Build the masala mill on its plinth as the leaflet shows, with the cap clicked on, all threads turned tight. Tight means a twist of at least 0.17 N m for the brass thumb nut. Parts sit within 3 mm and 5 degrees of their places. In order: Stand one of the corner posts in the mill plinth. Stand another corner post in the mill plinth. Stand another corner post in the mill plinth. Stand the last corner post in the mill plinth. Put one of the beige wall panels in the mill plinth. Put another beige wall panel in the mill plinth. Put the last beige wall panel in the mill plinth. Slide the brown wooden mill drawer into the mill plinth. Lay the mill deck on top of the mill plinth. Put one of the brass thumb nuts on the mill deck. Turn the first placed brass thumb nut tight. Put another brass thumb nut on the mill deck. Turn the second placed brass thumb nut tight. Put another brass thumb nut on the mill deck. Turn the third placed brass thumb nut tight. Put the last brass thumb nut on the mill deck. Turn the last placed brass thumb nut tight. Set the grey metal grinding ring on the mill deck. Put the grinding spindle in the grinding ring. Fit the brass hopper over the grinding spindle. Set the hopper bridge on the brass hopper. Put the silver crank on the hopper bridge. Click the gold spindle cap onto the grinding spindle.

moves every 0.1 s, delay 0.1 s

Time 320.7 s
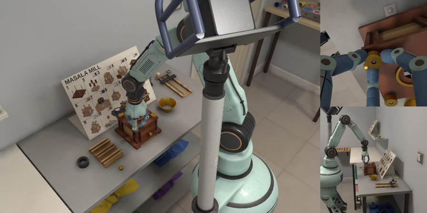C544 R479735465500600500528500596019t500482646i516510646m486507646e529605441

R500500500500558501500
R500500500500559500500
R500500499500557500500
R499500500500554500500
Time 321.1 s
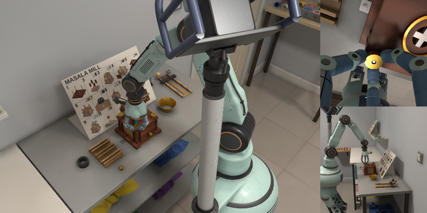C544 R478735464500600500592500540019t500482646i516510646m486507646e529605441

R499500500500549500500t500511495i485491492m514495493
R500500500500539500500t500504499i495497498m505498498
R500500500500526500500t500499500i501500500m499500500
R500500500500505500500t500497500i503501500m498501500
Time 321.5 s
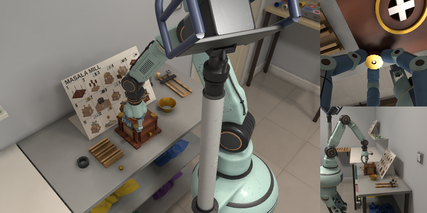C544 R478735464500600500599500483021t500481647i517511647m485508646e529605441

R501500500500483500500t500496500i503502500m497502500
R501500500500467500500
R501500501500456500500t500499500
R500499501500449500500i501500500m497502500
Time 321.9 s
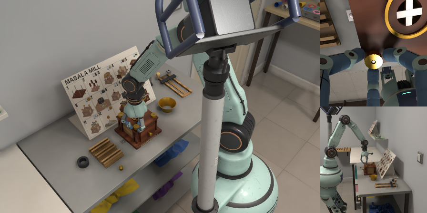C544 R479735465500600500597500526028t500477647i520512647m483509646e529605441

R500499501500445500500t500499500m497502500
R501500501500443499500
R501500501500442499500
R500500501500442500500m499501500
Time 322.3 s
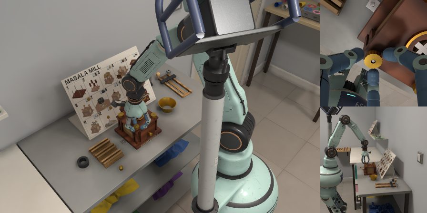C544 R479735465500600500544500590031t500476647i520512647m480511646e529605441

R500500501500442500500
R500500501500442500500
R499500501500442500500
R499499501500442500500
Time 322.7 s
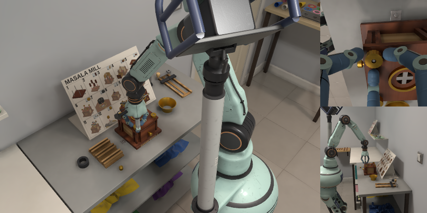C544 R479735465500600500460500592031t500476647i520512647m479512646e530605441

R499500500500442499500
R499500500500442499500
R499500500500441500500
R499500500500442500500
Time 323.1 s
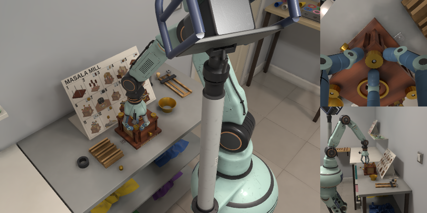C544 R478734465500600500404500528031t500476647i520512647m479512646e529605441

R499500500500442499500
R499500500500442499500
R499500499500442500500
R499500499500442500500
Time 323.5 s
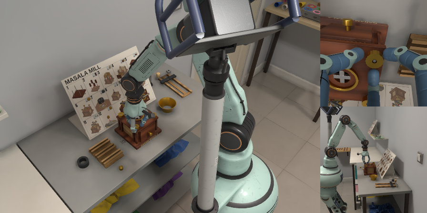C544 R478734465500600500417500444031t500476647i520512647m479512646e529605441

R499500499500442500500
R500500499500442499500
R500501499500443499500
R500501499500442500500
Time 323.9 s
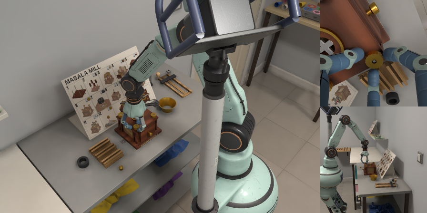C544 R478735465500600500489500401031t500476647i520512647m479512646e529606441

R501500499500442500500
R501500499500447500500
R501500499500452500500t500505500i496497500m504498500
R501500500500461500500
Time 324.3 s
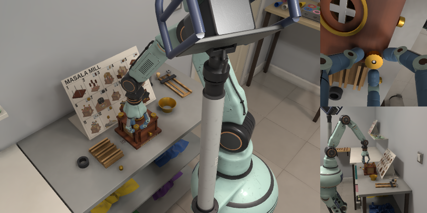C544 R478735464500600500564500423030t500477647i520512647m480512646e529605441

R500500500500471500500t500505500i496497500m504498500
R500500500500485500500t500505500i495497500m504498500
R500500500500495500500t500501500i499500500m504498500
Rm504497500
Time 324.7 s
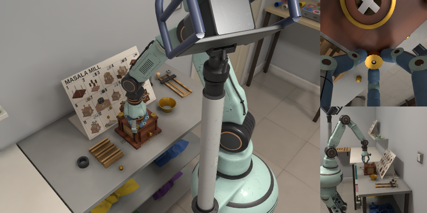C544 R478735465500600500582500443022t500481647i516510648m484509647e529605441

Rt500505498i494496497m504498498
R500501500500502500500t500511496i488492494m510494495
R500501500500510500500t500513494i484490492m513493492
R499500500500521500500i485490492
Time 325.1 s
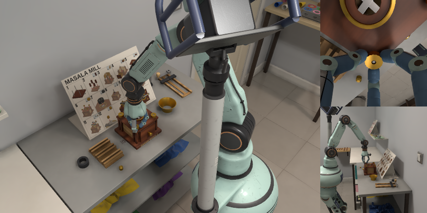C544 R478735465500600500578500438019t500482647i516510647m485509646e529605441

R499500500500532500500m512492493
R499500500500541500500
R499500500500549500500
R499500501500553500500t500513494i484490491m513491492
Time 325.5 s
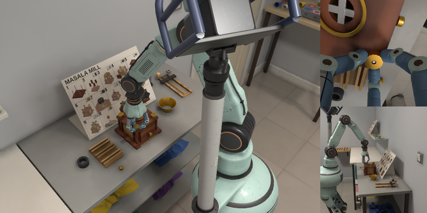C544 R478735465500600500530500405019t500482647i516509647m486509646e529606441

R499500501500555500500t500515493i482489489m515490491
R499500501500556501500t500516492i480488488m517489489
R500500501500555501500m516489490
R500499501500555500500
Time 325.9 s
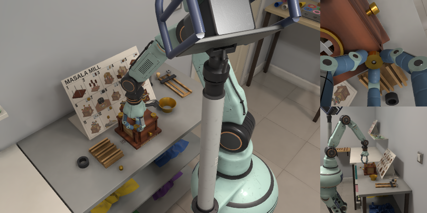C544 R478735465500600500450500413019t500483647i515510647m486509646e529606442

R500499501500555500500
R500500501500556500500
R500499501500555501500
R501499501500555501500
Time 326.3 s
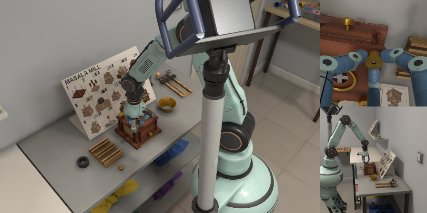C544 R478735465500600500402500478019t500482647i516509647m486509646e529606442

R501500501500555500500
R501499501500555500500
R501499500500555500500
R501500500500555500500t500514493i483490490m513490492
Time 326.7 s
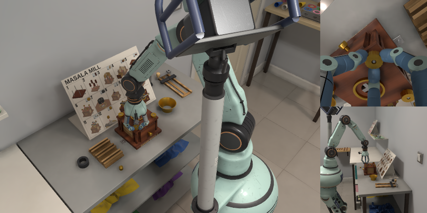C544 R478735465500600500418500557019t500482647i516509647m486509646e529606442

R501499500500555500500t500515493i481489489m515489491
R501499500500555500500t500516492i480488488m515489490
R501499499501556500500t500512495i485492492m510492494
R500499499501555501500m509492494
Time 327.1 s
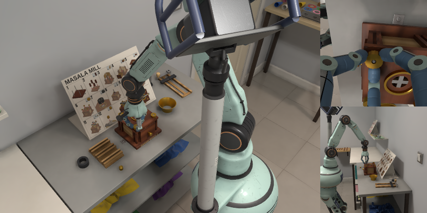C544 R479735465500600500487500599019t500482647i518507647m487509645e529605442

R500499499500552501500t500513494i481493491m510491494
R499500500500547500500t501515493i477493489m511489493
R498500500500537500500t501516492i474494487m511488492
R499500501500527500500t501516492i473496487
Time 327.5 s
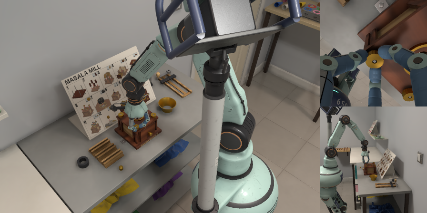C544 R478735465500600500552500585019t500483646i518503647m488511646e529605441

R501500500500515500500t501515492i474499488m512483490
Rt501515493i474501489m511481490
Rt501515492i474503488m510480490
R501499500500501500500t501515493i473504488m510479490
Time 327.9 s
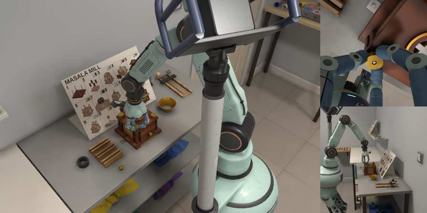C544 R478735465500600500563500578018t500483646i518502646m489512646e529605441

hold
Rt501515493i472505488m509478490
R502500500500502500500t501515493m509477490
R502500500500514500500t501515492m509477489
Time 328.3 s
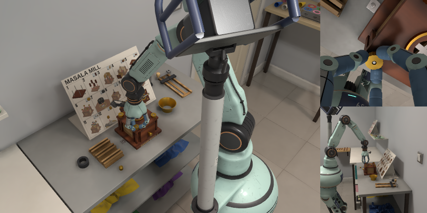C544 R478735465500600500564500577018t500483646i518503646m487512646e529605441

R502500500500524500500t501515492
R501500500500518500500t502515492
R502500500500508500500t502515492
Rt502515493
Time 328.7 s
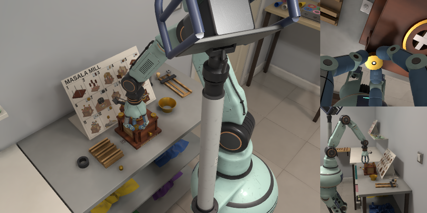C544 R478735465500600500580500560018t500483646i517503646m487512646e529605441

Rt502515492
R502500499500503500500t502515492
R502500499500514500500t502515492
R502500499500524500500t502515493
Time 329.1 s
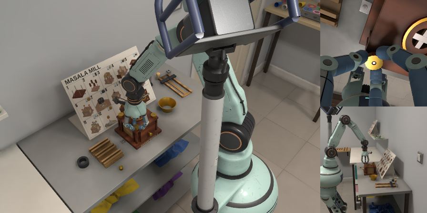C544 R478735465500600500584500553018t500483646i518502646m487512646e529605441

R501500499500519500500t502515493
Rt502515493
Rt502515492
Rt502515492
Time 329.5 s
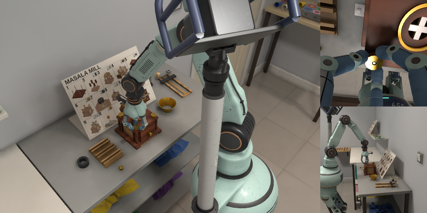C544 R478735465499600500592500540019t500483646i518502646m488513646e529605441

R502500499500504499500t502515492
R502499499500515500500t502515493
R502499499500524500500t502515493m509475489
R502500499500519500500t502515493
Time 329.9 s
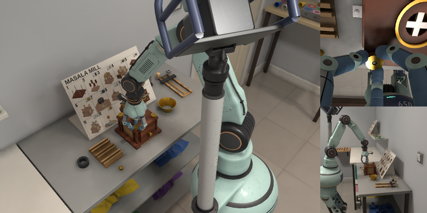C544 R478735465500600500597500522019t500483646i518501646m489514645e529605441

Rt502515492
Rt502516492
Rt502517492i477500489
Rt502513494i484496492m509482492
Rt501504498i494500498m503494498
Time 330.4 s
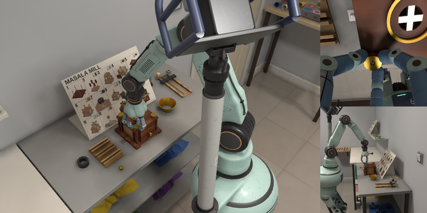C544 R478735465499600500599500516018t500482647i514508646m489514645e529605441

Rt500499500i501501500m499500500
Rt500497500i502502500m497501500
Rt500495499i503503499m494502500
Rt500494499i505505499m491501500
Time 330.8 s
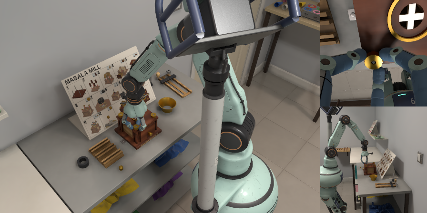C544 R478735465500600500599500515025t500478647i518508647m487516645e529605441

Rt500496500i505505500m492498501
Ri503504500
Ri501501500m497497501
Rt500501500
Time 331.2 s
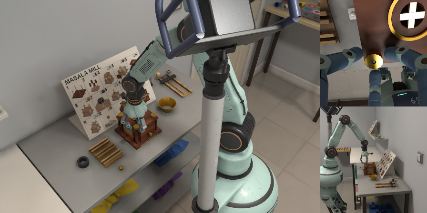C544 R478735464500600500599500515035t500474647i522513646m479513646e529605441

hold
hold
R495490498500499500500t500488500i510506500m489506500
R488482494500498500500t500482500i515509500m484509500
R475485487500494500500
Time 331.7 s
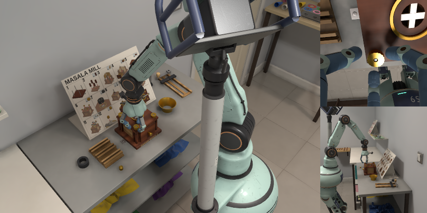C544 R476731463500600500599500517052t500465647i529517646m471517647e531604440

R463493481500491500500m492504500
R456497478500490500500
R455499478500490500500
R455500478500489500500
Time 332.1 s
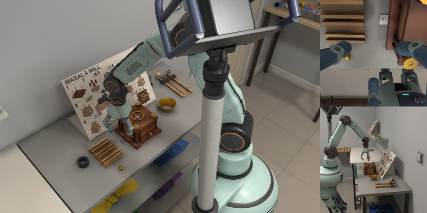C544 R458729454500600501595500531069t500457647i537522646m463521647e521608437

R456500478499489500500
R456502478499490501500
R456505478500490501500
R458511479500489501500
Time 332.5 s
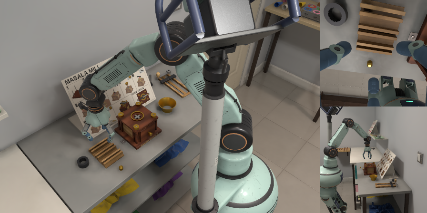C544 R439730444500600500589499546069t500457647i537522646m463521647e509616434

R460518480500489501500
R466527483500490501500
R474535487500490500500
R485535492500492500500
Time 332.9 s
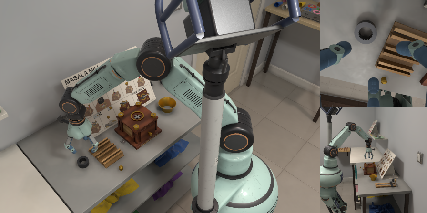C544 R424741437501600500581499559069t500457647i537522646m463521647e496629431

R494530497499494501500
R499517499
R500505500500499501500
hold
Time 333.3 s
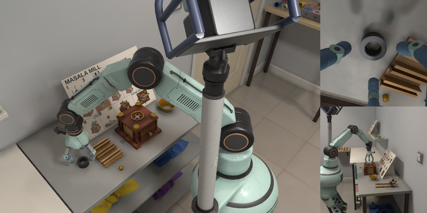C544 R423749436500600500577500564069t500457647i537522646m463521647e492634431

hold
R500509500t500504500i497498500m503498500
R499518500t500504499i496497500m505497499
R499522500t500503500i497498500m503499500
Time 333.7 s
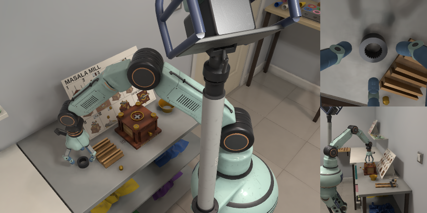C544 R423753436500600500577500564065t500460647i535521646m465520647e490636431

R499520500t500504499i496497499m505497499
R500513500t500500501i499500500m499500500
hold
Ri501501501
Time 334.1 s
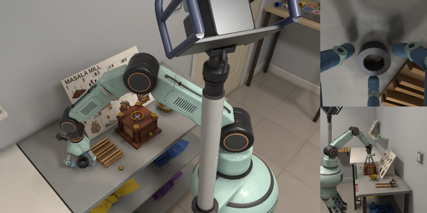C544 R422758436500600500577500564061t500461647i533519646m467519646e488639432

Rt500506500i497498501m504498501
Rm504498500
Rt500506499i496497500m504498500
Rt500506500i495497500m505498500
Rt500506500i495497500m504498500
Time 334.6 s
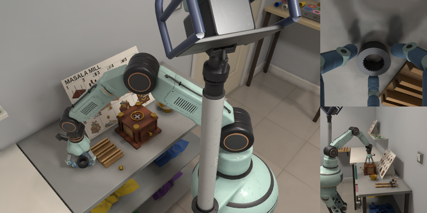C544 R422758436500600500577500564052t500467647i530517647m470517646e488639432

Rt500505500i495497500m504498500
Rt500499500i499500500m504497500
Rt500504498i495497498m504498498
Rt500509497i490494496m509495497
Rt500514496i485491494m513492495
R500500500t500513496m513492495
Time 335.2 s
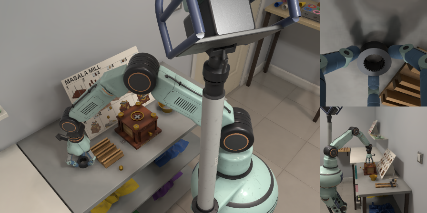C544 R422758436500600500577500564044t500471647i526516647m474515646e488639432

Rm513492495
Ri486490494
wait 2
R501485500
R501469501
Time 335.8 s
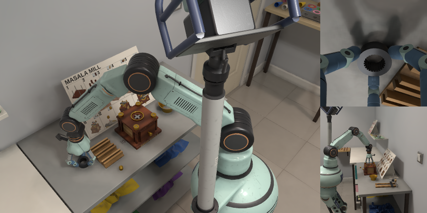C544 R423756436500600500577500564043t500472647i526516646m474515646e489637432

R504456503500499500500
R509450506
R515448512500499500500
R521452518500498500500
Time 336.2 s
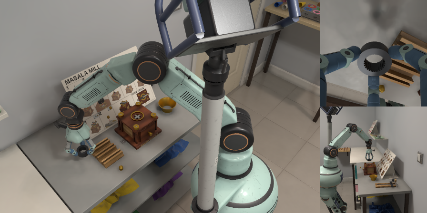C544 R426736439499600500576500565043t500472647i526516646m474515646e499625432

R528462525
R535473529500499499500
R539484533500498499500
R541492534
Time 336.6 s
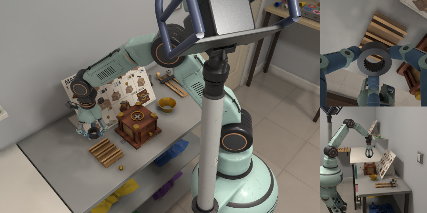C544 R440723451499600500574501567043t500472647i526516646m474515646e513614436

R543497536500499500500
R542499535500499499500
R542500535500498499500
R542501535
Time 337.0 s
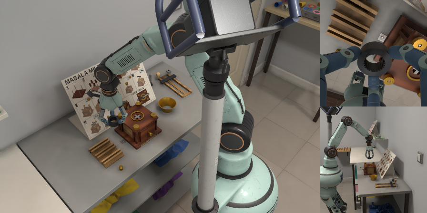C544 R459723467499600499573501568043t500472647i526516646m474515646e524608441

R543502535500499500500
R540505533500499500500
R532510527
R522514519501499499500
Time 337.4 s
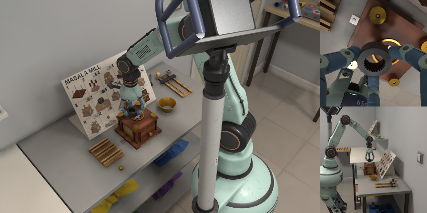C544 R476725481498600499572502569043t500472647i526516646m474515646e532605445

R511510510
hold
R500500500i487489495m514493495
hold
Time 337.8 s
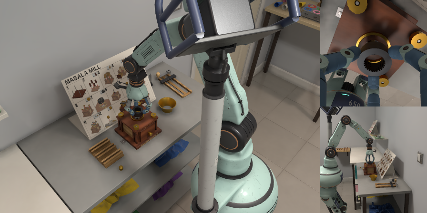C544 R479728483499600500572501570043t500472647i526516647m474515646e531606447

R500500500
R499502499
R499505499
R498506499i485490494m512491495
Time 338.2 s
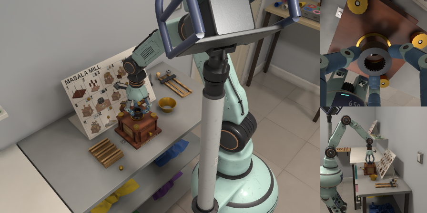C544 R479729483499600500572501570043t500472647i527515647m475516646e531607447

R498505500
R499505500
R500505500
R500506499
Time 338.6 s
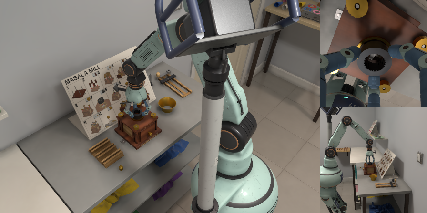C544 R478732483499600500572501570043t500471647i527515647m475516646e529608448

R500506499
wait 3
R500501500t500506498i492495498m506496498
Rt500499500i499500500m501500500
Rt500498500i502501500m498501500
Rt500496500i504502500m496502500
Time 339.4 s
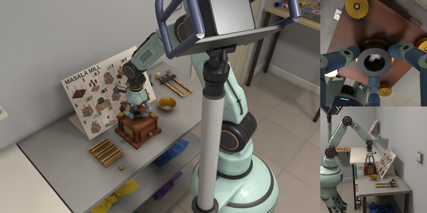C544 R478733483499600500572501570046t500470647i528516647m474516646e528608449

Rt500493500i506503500m494503500
hold
Ri502501500m497501500
Ri499500500
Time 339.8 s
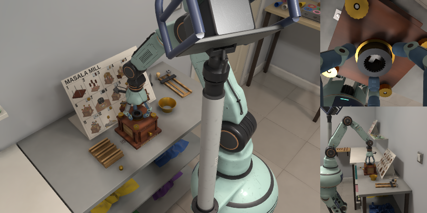C544 R478734483499600500572501570058t500463647i533518647m468519646e528608449

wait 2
R501486501t500505500i495497500m508495500
R503472505499500500500
R509468519499501500500t500506500i495497500m504497500
R515473534498502500500t500505500i495497500m504498500
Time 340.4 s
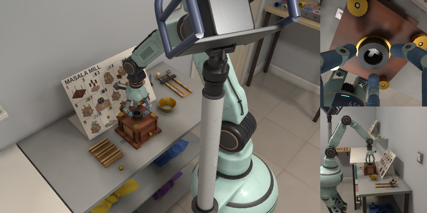C544 R479726485499600499572501570048t500467647i528516647m474515647e533605447

R518482545497503500500t500503500i498499500m501500500
R520490550497503500500t500504499i494497498m506497499
R521496551498503500500t500501500i499499500m501500500
R521499551498503500500t500505499i494497498m505497498
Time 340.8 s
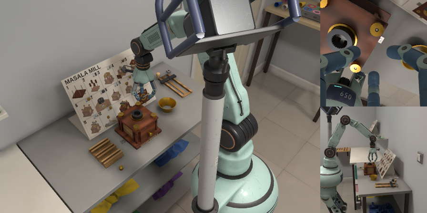C544 R487719505498600495574505567038t500472646i524514646m477513646e536608455

R521500550498502500500t500499500i501500500m499500500
R520501551498502500500t500501500i500501500
R519501552499503501500i502501501
R517500552499504501500
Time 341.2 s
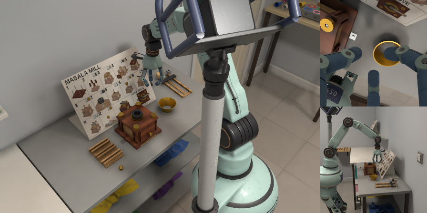C544 R496719527497600491577508564037t500473646i523513646m478513646e536615469

R514500553498504500500
R510500553498503500500
R505500554498502500500
R500500554499503500500
